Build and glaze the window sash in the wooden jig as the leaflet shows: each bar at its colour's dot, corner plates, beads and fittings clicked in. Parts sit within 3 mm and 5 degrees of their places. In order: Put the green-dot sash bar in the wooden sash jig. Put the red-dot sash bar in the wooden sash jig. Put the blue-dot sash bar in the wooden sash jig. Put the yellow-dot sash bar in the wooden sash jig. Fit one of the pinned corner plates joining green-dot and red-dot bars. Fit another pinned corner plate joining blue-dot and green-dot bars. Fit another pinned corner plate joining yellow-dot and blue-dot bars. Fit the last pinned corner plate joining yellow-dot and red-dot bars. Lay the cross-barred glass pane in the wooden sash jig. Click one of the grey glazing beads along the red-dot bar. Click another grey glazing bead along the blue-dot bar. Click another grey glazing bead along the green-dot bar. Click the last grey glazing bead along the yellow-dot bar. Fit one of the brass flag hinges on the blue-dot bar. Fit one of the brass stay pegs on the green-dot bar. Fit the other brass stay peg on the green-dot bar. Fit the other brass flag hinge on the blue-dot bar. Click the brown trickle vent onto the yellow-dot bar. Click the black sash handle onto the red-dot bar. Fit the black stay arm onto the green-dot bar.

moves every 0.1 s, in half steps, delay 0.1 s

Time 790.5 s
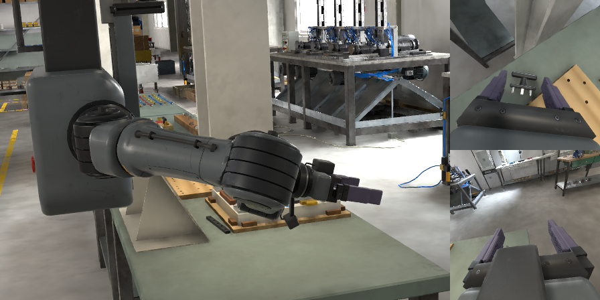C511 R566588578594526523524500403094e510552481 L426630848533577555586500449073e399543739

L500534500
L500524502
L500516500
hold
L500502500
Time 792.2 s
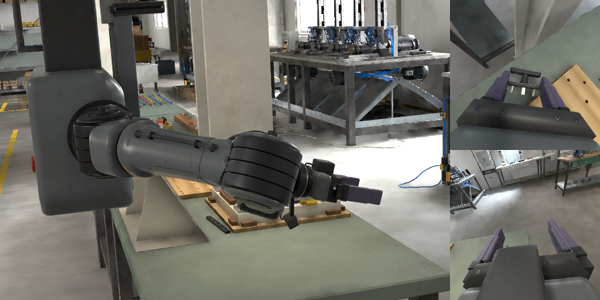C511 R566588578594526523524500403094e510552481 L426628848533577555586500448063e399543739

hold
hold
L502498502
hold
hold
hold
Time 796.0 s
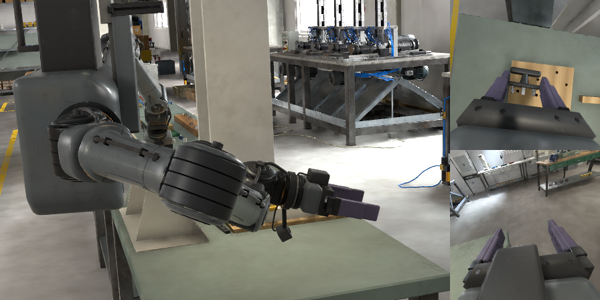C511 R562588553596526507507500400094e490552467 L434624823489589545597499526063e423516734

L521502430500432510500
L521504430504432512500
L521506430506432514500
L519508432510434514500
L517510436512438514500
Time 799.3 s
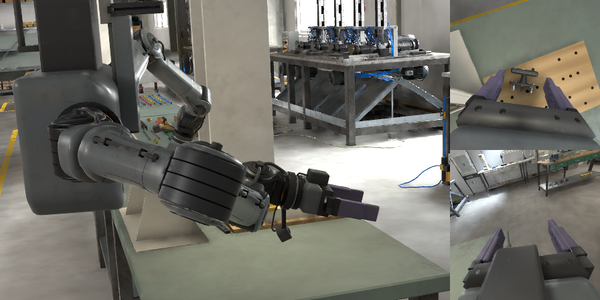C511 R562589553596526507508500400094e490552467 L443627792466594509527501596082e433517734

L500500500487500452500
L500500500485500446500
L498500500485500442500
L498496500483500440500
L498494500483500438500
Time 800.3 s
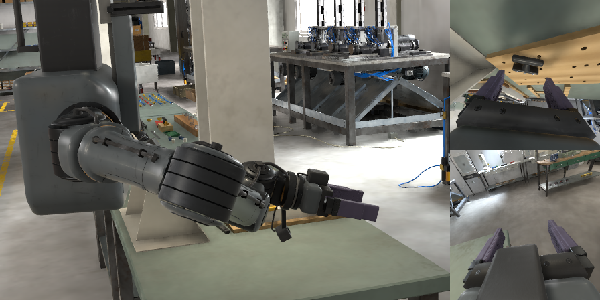C511 R562589553596526507507500400094e490552467 L442625792565574481528501596082e388534730

L496494502489498454500
L498498500492500474500
L502498500498500492500
L502498502
hold
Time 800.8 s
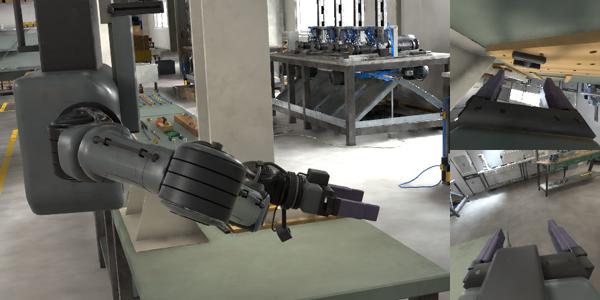C511 R562588553596526507507500400094e490552467 L442624792579557477527501596082e383546728

hold
L500502502
L500516502500502500500
L500532502500504500500
L500538500
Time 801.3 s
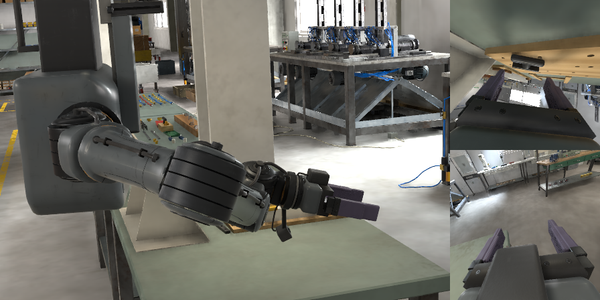C511 R562588553596526507507500400094e490552467 L442628792579557476529501596082e385549730

L500534500500500502500
L500524500
L500514500
L498506500
hold
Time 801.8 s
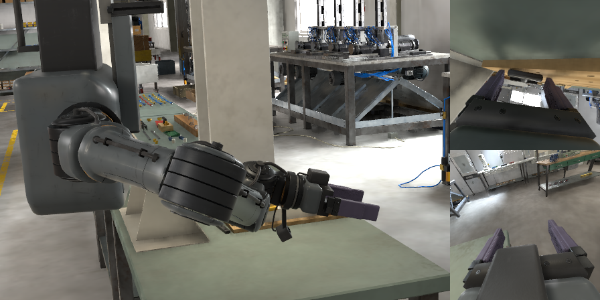C511 R562588553596526507507500400094e490552467 L442633792578558476529501596082e387552730

L498500500500500500460
L500500500500500500460
L500500500500500500460
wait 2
L500500500500500500460
L500496500500500500490
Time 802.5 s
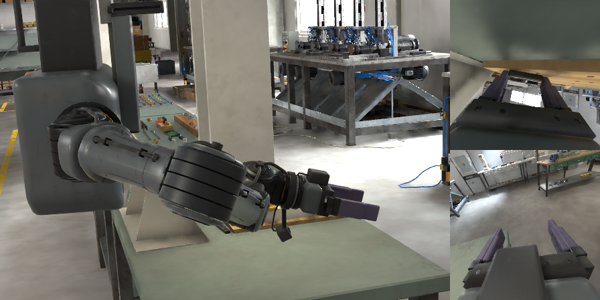C511 R562588553596526507507500400094e490552467 L442633792578558476529501596067e387552730

L500474500500500500490
L500450502500500500490
L498446502
L500458500
L502476498
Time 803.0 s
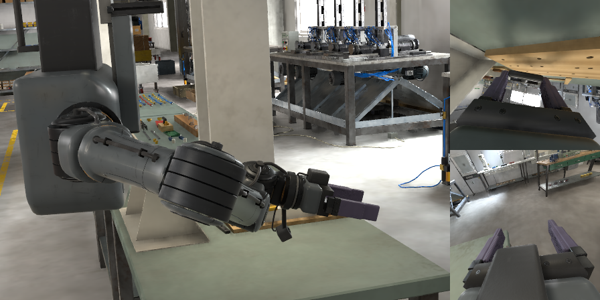C511 R562588554596526507507500400094e490552467 L441625792578558476529501596067e384546729

hold
hold
L500500502
hold
hold
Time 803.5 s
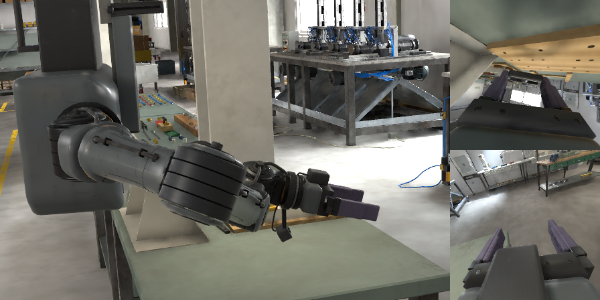C511 R562588553596526507507500400094e490552467 L441622792578558476529501596067e384544729

hold
L514480494510500504500
L532456488520502508500
L546440485530504512500
L558432481538506516500
L566432477542508521500e514388470
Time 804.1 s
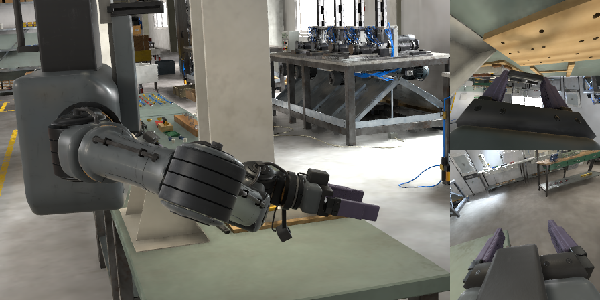C511 R562588553596526507507500400094e490552467 L448614790574565484530489595067e381532725

L572438475544510523500
L576444475544512527500
L578452473546514531500
L582462471546516533500
L584472471544518537500
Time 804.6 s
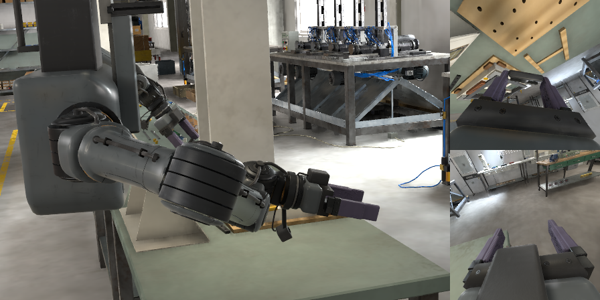C511 R562588553596526507507500400094e490552467 L470597782553584512548458577067e394500717

L586484471543518541500
L586496469541520545500e604470511
L586510467537520546500e612498527
L584520467535518546500e620524538
L574528473529516542500e618542540
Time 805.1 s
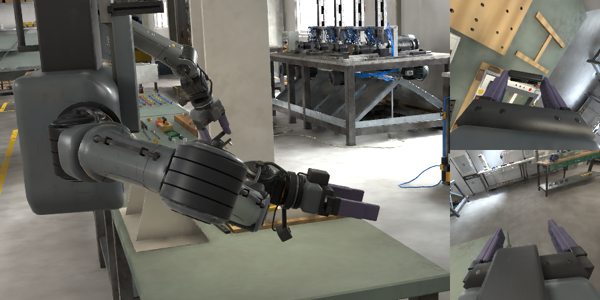C511 R562588553596526507507500400094e490551467 L493596773522589539578460548067e423495721

L564532475522514538500e616548531
L558534479518512536500e618548518
L552538481516510534500e624538496
L550542481516510532500e632526472
L548546479514510530500e628532464
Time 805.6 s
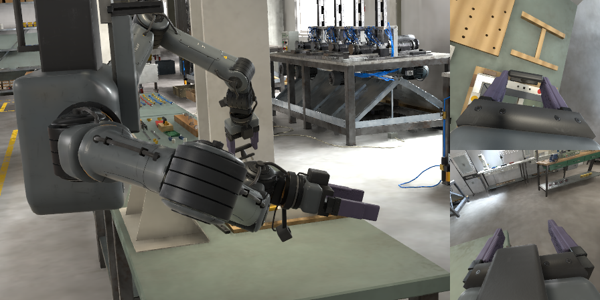C511 R562588553596526507507500400094e490552467 L508605768498584554592481533067e449504724

L546552479510508530500e614548465
L532548484506506522500e586546471
L514536492504504510500e546530485
L504520498
L500508502
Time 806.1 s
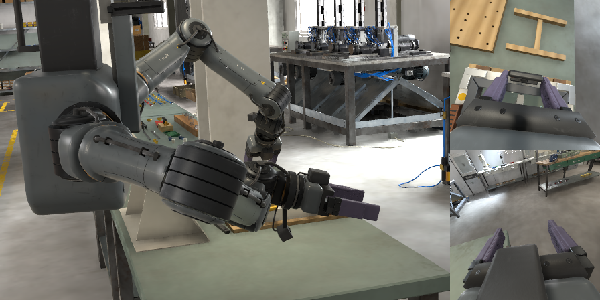C511 R562588553596526507507500400094e490551467 L518617763484577562597500526067e476514716

hold
hold
hold
L498502500500500502500
L498506500
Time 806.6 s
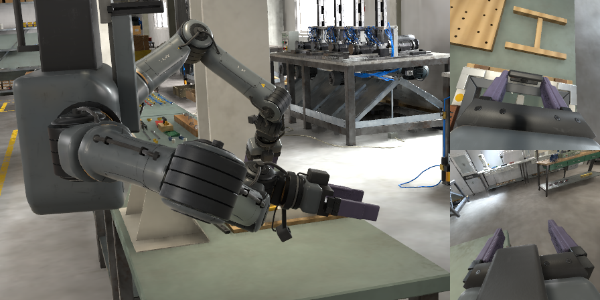C511 R562588553596526507507500400094e490551467 L518618763484577562597499526067e476515716

L500510498
L500510498
L500510500
L500512500
L500512500
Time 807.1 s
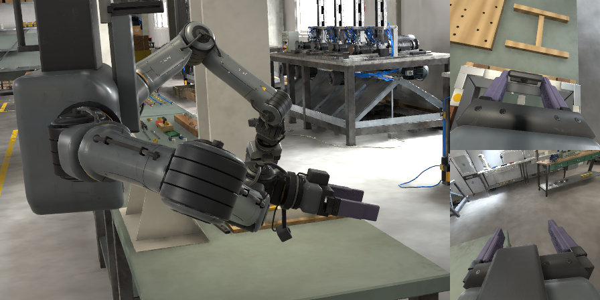C511 R562588553596526507507500400094e490551467 L518621763483577562597500526067e477516716

L498510500
L498510500
L498510500
L496510500
L494514500
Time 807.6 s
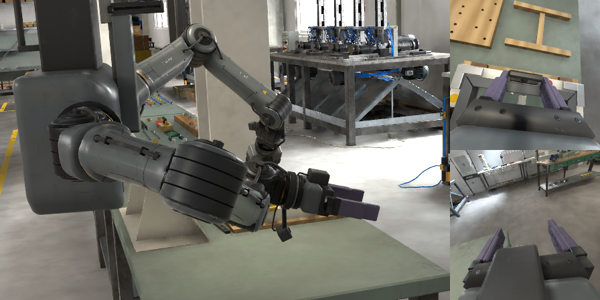C511 R562588553596526507507500400094e490551467 L518623763483577562597500526067e478518716

L492518500
L490524500
L488526500
L486530500
L484534498
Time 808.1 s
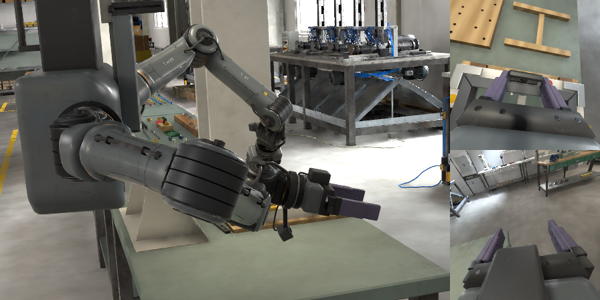C511 R562588554596526507507500400094e490551467 L518623763484575564597500526067e479518716

L482538498
L480540498
L480536498
L494504496498500502500
L494504496496500502500
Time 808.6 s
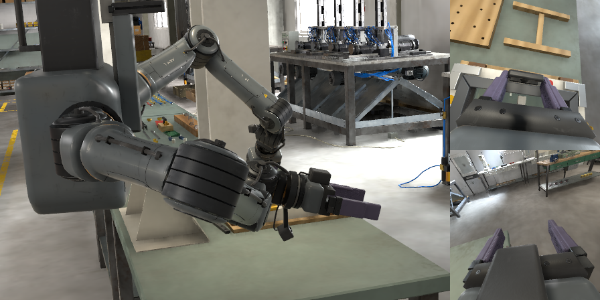C511 R563588554596526507507500400094e490551467 L518625763484575564597499525067e479519716

hold
R500500500
hold
hold
L498500498500500500500
hold
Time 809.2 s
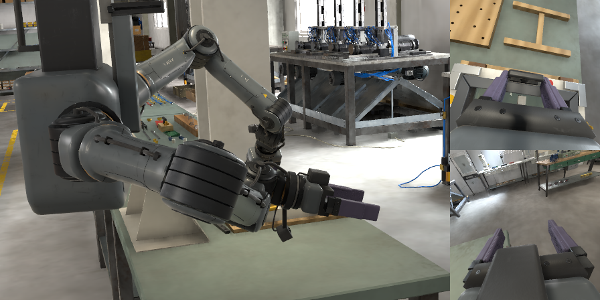C511 R562588554596526507507500400094e490551467 L518625763484575564597499525067e479519716

hold
hold
L500500500
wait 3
L500500500500500500510
L500500500500500500509
hold
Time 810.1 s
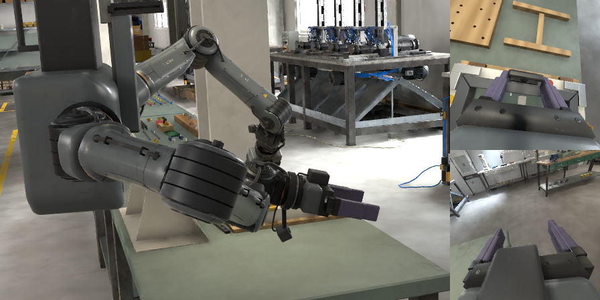C511 R562589553596526507507500400094e490551467 L518625763484575564597499525068e479519716

hold
L498498500
L496482498496498502500
L494460498494498502500
L490442488494498500500
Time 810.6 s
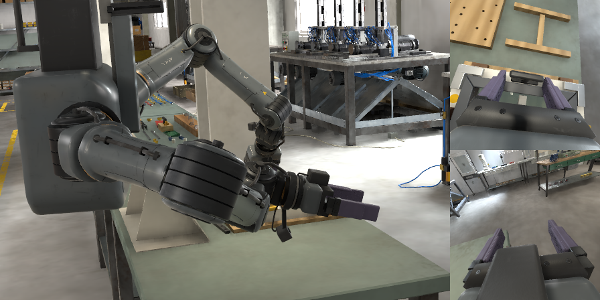C511 R562589553596526507507500400094e490551467 L517620763483576562597500526076e477516716

L480434472492498498460
L469448446486498496460
L455470425482496494460
L449488413480496494500e438470515
L449502409478496494460e446470507
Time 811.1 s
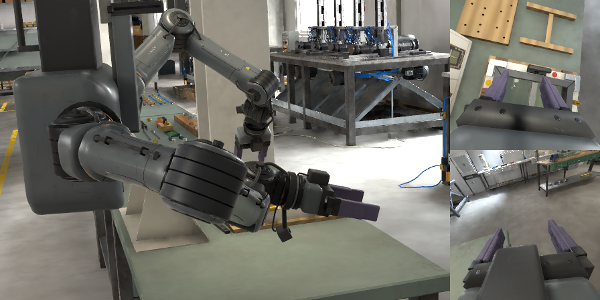C511 R562589553596526507507500400094e490551467 L509609750485584553596499528059e464507719

L447512409476494494472e448484513
L447520409476494494500e452490513
L449528411478494494500e462490508
L449534411478494494500e466502514
L451542413478494494500
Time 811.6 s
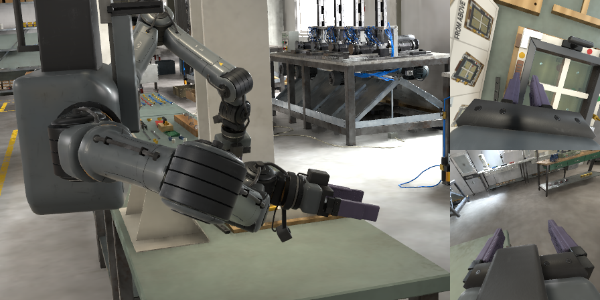C511 R562589553596526507507500400094e490551467 L493614723490594532594499533024e449502723

L453548419478496496500
L461552431482496496500e482550534
L469554444486496496500
L478546462490498498500
L488532478494498498500
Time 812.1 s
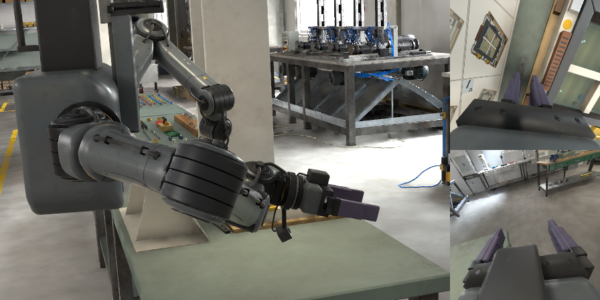C511 R562589553596526507507500400094e490551467 L484627706492598518593500536024e445511730

L496518490
L498506498498500500500
hold
hold
L500518500
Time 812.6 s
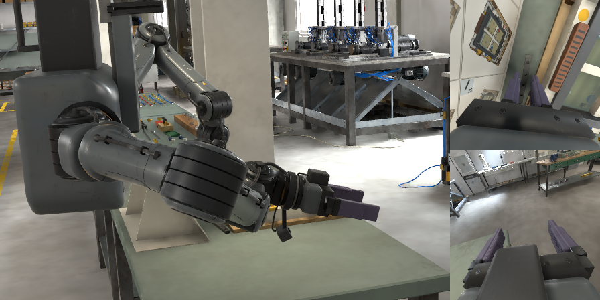C511 R562589553596526507507500400094e490551467 L483630704493598516593501536024e446515731

L502536500500498500500
L502538500
L500532500
L500524500
L500516500
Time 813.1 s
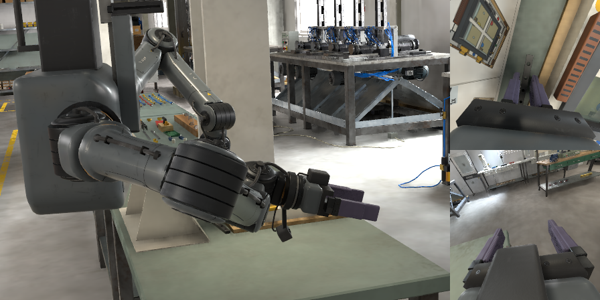C511 R562589553596526507507500400094e490551467 L483638704493598516593501537024e450519732

hold
hold
L500500500500500500476
hold
hold
hold
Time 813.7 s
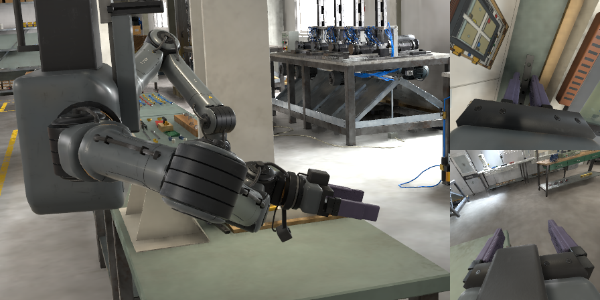C511 R562589553596526507507500400094e490551467 L483640704493598516593501537018e451520732

hold
hold
L500496500
L500472500
L500450500
L500448502
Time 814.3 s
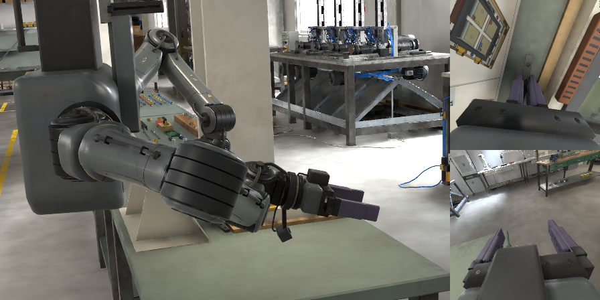C511 R562589553596526507507500400094e490551467 L483637704493598516593501537013e450519732

L500458500
L500476500
hold
hold
L510474504
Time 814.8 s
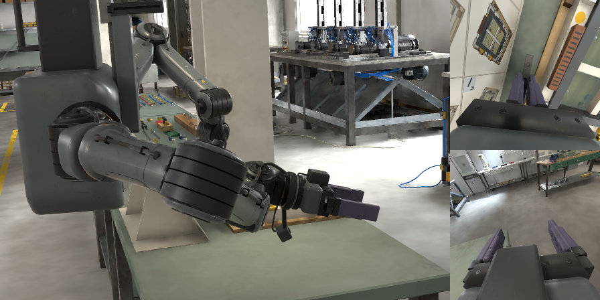C511 R562589553596526507507500400094e490551467 L483628704493598516593501537013e445514731

L520444510
L532426518500502500500
L544418527
L558420533500502500500
L566428537500504500500
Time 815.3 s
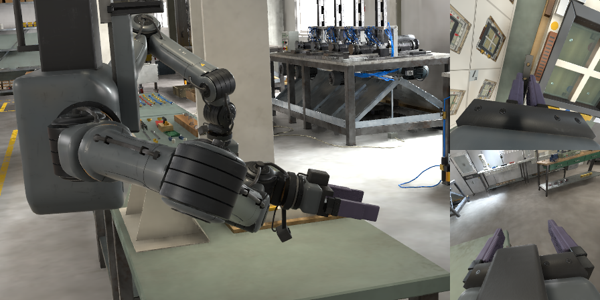C511 R562589553596526507507500400094e490551467 L491611709493598516593501536013e440504727

L571438541500504500500
L579446545
L583458547500504498500
L585466547
L579476545502504500500
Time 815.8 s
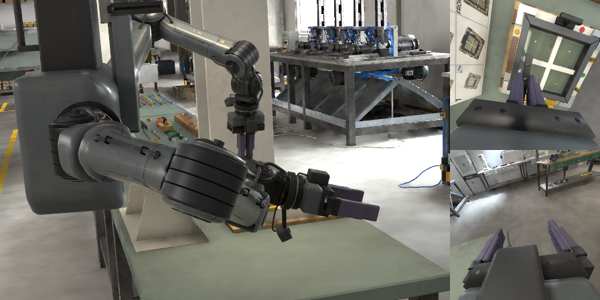C511 R562589553596526507507500400094e490551467 L510597720494599516594501533013e448498721

L571486541502504500500
L554494531
L536496520500502498500
L518498510
hold
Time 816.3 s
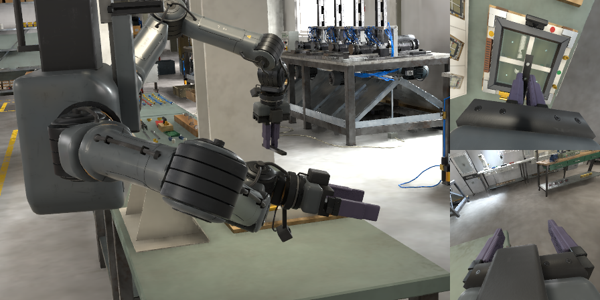C511 R562588553596526507507500400094e491551467 L527594729494598516595501531013e461498714

hold
hold
L498500502
L492500506500498500500 B500500497
L486500512500496500500 B500500493
L480500516500496500500 B500500490
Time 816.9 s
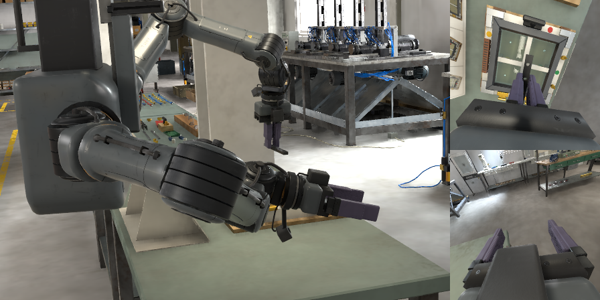C511 R562589553596526507507500400094e490551467 L527594730495598517595500531013e461498715

L474498518500496500500 B500500487
L468498522500494500500e472508520 B500500484
L464500527500492500500 B500500482
L461500529500492500500 B500500480
L459498530500492500500 B500500479
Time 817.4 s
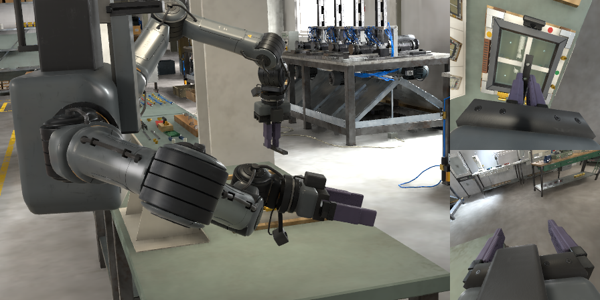C511 R559589546597526502502500400094e483551464 L527594730495598517595500531013e461499717

L460500530500490500500 B500500478
L458500531500490502500 B500500478
L459498530500492502500 B500500479
L461498528500492500500 B500500480
L463500527500492500500 B500500481
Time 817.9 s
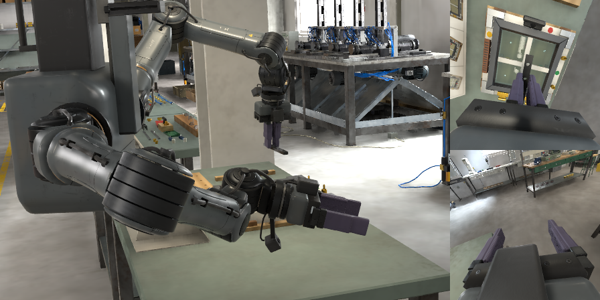C511 R555589534596526494494500400094e472551459 L527593730494598517595500531013e461501720

L469500523500494500500 B500500483
L475500518500494500500 B500500486
L478500516 B500500489
L484500513500498500500 B500500492
L493498507500498500500
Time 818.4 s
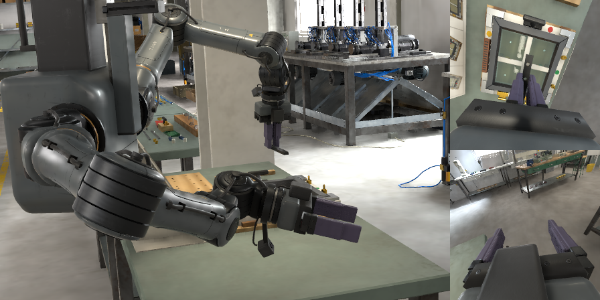C511 R551589526596526488488500401094e464551456 L527594729494598517595500530013e461503721

L498498502
hold
hold
hold
L523502512e523484481
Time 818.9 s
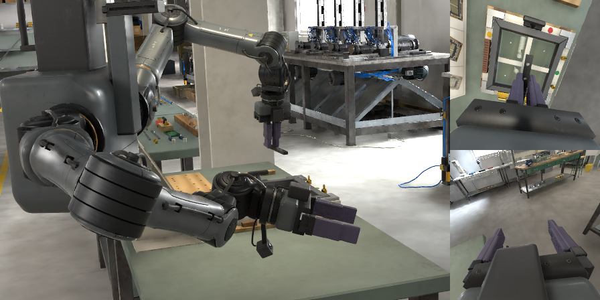C511 R551589526596526487487500401094e463551456 L527593730494598517595500531013e461503722

L547504523500502500500e545482471
L568510534500504500500e564498473
L577520542500504498500e575514475
L576534544500504498500
L571546541500504498500
